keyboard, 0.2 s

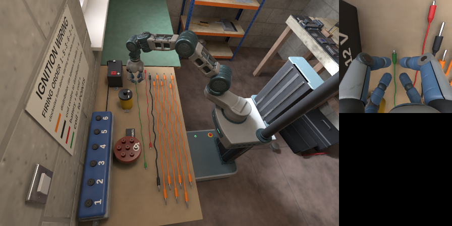R -110 840 811, 0 100 0, 83 0 -56, 32, tips 0 -26 157, 25 0 157, 0 25 157, -25 0 157. Base. Camera 1715, 11 83 55, 99 -14 0

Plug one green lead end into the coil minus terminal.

-
